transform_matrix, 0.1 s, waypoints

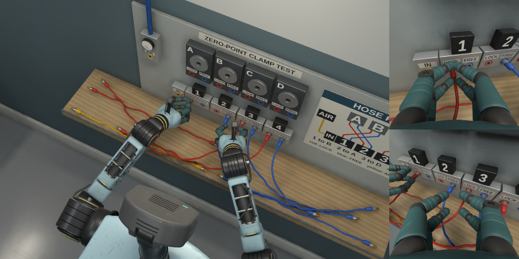R 593 27 174, 77 35 -53, 41 -91 0, 17, tips 19 -17 131, 19 16 131, -19 17 131, -19 -17 131. L 641 217 143, 92 -18 -35, -19 -98 -1, 0, tips 19 4 131, 19 -6 133, -19 -8 132, -19 10 133. Base. Camera -239 -220 1559, 48 22 -85, 44 -90 2
right matrix: 0.486 0.411 0.771 0.593 0.216 -0.912 0.349 0.027 0.847 -0.003 -0.532 0.174; gripper: 0.017; thumb: 0.019 -0.017 0.131; index: 0.019 0.016 0.131; middle: -0.019 0.017 0.131; ring: -0.019 -0.017 0.131
left matrix: 0.338 -0.193 0.921 0.641 -0.078 -0.981 -0.177 0.217 0.938 -0.012 -0.347 0.143; gripper: 0.000; thumb: 0.019 0.004 0.131; index: 0.019 -0.006 0.133; middle: -0.019 -0.008 0.132; ring: -0.019 0.010 0.133
base: 0.000 0.000 0.000

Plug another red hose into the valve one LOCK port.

right matrix: 0.489 0.399 0.776 0.592 0.210 -0.917 0.340 0.027 0.847 -0.004 -0.532 0.174; index: 0.019 0.017 0.131; ring: -0.019 -0.017 0.132
left matrix: 0.336 -0.185 0.924 0.637 -0.070 -0.983 -0.171 0.217 0.939 -0.007 -0.343 0.143; thumb: 0.019 -0.013 0.123; index: 0.019 0.022 0.116; middle: -0.019 0.018 0.117; ring: -0.019 -0.019 0.117
base: 0.000 -0.001 0.000
